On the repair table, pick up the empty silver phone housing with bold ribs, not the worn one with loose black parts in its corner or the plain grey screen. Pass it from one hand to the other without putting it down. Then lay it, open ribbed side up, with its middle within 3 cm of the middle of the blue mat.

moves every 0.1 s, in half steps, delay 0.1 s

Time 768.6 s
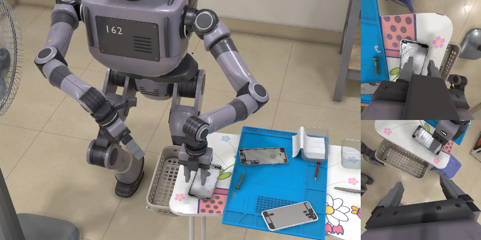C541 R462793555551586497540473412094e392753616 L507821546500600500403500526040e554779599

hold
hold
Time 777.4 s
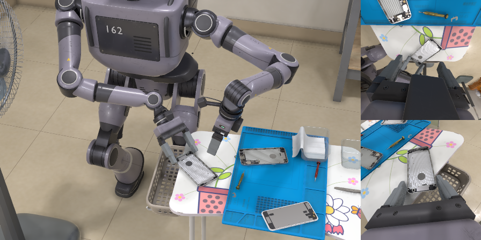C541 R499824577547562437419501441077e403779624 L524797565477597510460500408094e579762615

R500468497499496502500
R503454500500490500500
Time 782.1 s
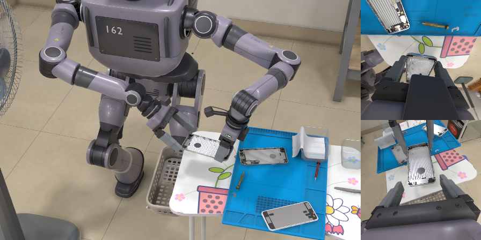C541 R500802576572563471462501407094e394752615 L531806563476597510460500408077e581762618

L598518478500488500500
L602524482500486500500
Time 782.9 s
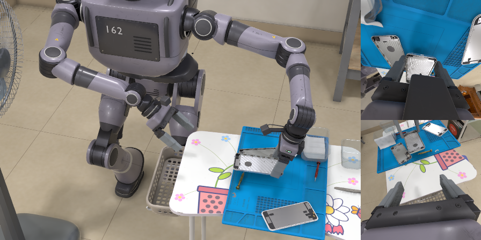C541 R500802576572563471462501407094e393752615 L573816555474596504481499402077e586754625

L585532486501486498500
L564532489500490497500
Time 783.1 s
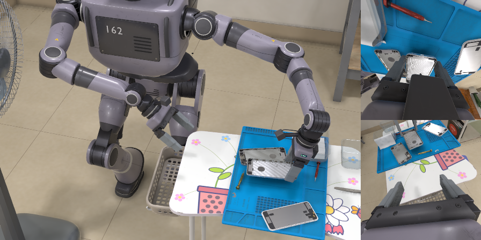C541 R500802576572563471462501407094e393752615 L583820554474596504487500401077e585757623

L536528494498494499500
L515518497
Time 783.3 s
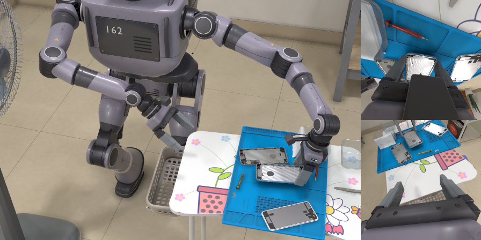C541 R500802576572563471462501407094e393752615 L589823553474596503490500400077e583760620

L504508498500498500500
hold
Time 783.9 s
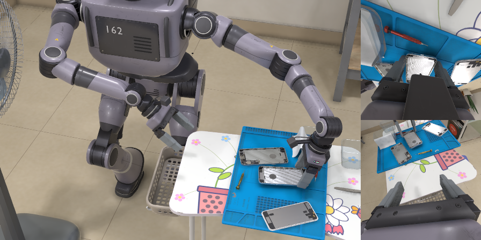C541 R500802576572563471462501407094e394752615 L590825553474596502491500400077e582762619

L500504500
L500508500
L500508500
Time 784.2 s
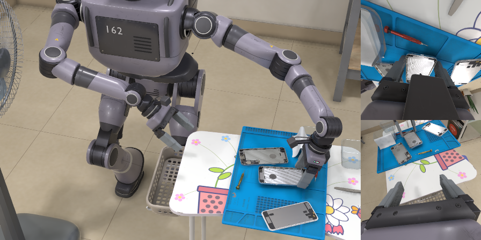C541 R500802576572563471462501407094e394752615 L590825553474596502491500400077e582762619

L500508500
L500508500
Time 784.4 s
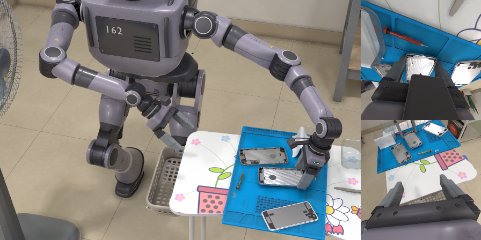C541 R500802576572563471462501407094e394752615 L590826553474596502491500400077e582762619

L500500500
hold
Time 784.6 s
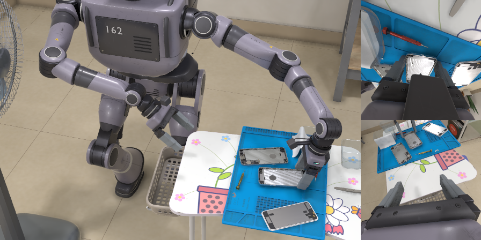C541 R500802576572563471462501407094e394752615 L590826553474597502491500400077e582763619

hold
hold
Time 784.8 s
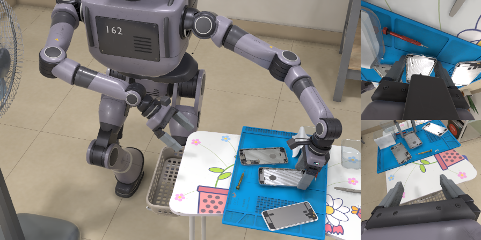C541 R500802576572563471462501407094e394752615 L590826553474596503491500400077e582762619

hold
hold
L500500500500500500513
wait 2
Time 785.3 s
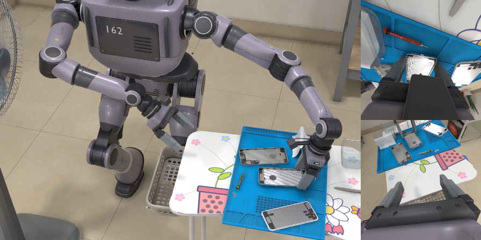C541 R500802576572563471462501407094e394752615 L590826553474596502491500400077e582762619

hold
hold
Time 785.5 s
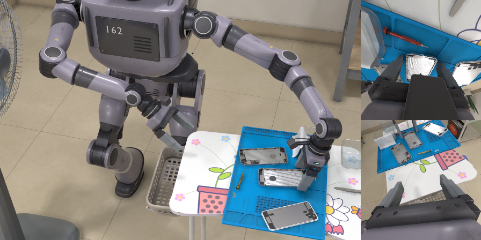C541 R500802576572563471462501407094e394752615 L590826553474596502491500400090e582762619

L500494500
L500486500
L500464500
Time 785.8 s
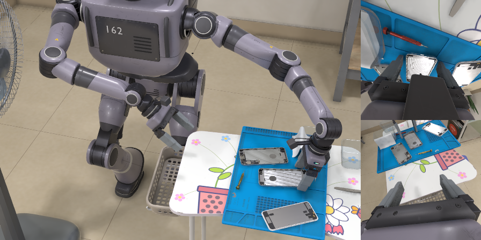C541 R500802576572563471462501407094e394752615 L590826553474596502491500400090e582762619

L500442500
L501426508
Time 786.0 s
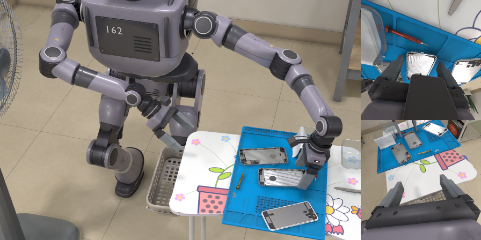C541 R500802576572563471462501407094e394752615 L590823553474596502491500400090e582761620

L504422520
L510424535
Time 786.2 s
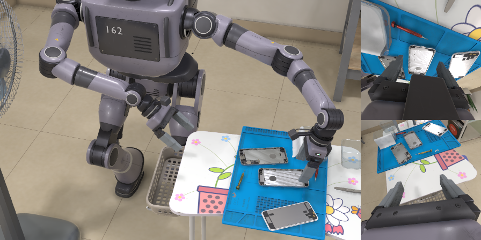C541 R500802576572563471462501407094e394752615 L591815553474597502491500400090e584757621

L512432547
L509448545
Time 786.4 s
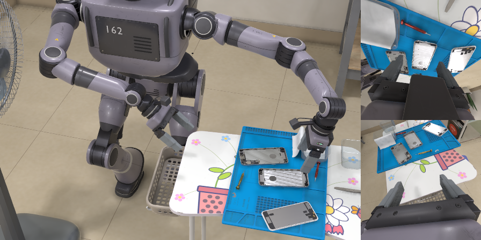C541 R500802576572563471462501407094e394752615 L592807556474597502491500400090e587751625

L505466531
L504484517502500501500
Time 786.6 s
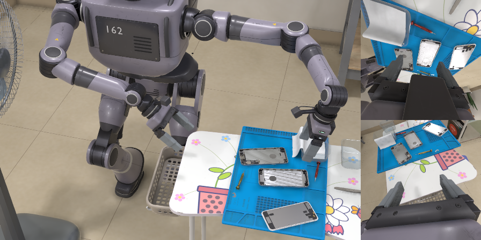C541 R500802576572563471462501407094e393752615 L593801561474597502491500400090e589738630

hold
hold
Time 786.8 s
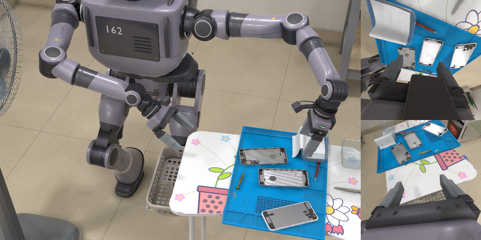C541 R500802576572563471462501407094e393752615 L593799563474597502491500400090e589734631

hold
hold
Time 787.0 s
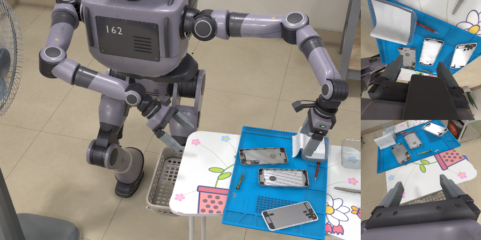C541 R500802576572563471462501407094e393752615 L593798564474596502491500400090e589734631

hold
hold
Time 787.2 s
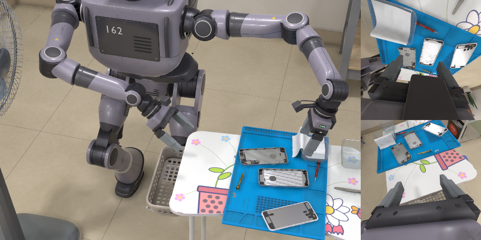C541 R500802576572563471462501407094e394752615 L594799564474596503491500400090e589734631

hold
hold
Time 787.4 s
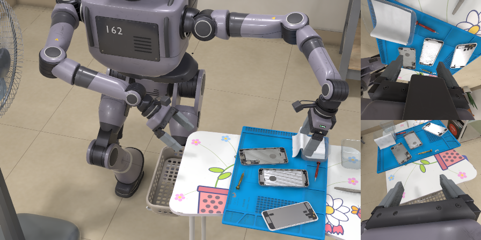C541 R500802576572563471462501407094e394752615 L594799564474596503491500400090e589734631

hold
hold
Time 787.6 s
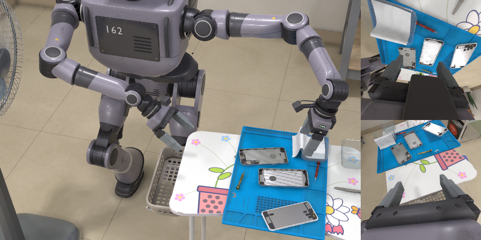C541 R500802576572563471462501407094e394752615 L594799564474596503491500400090e589734631

done
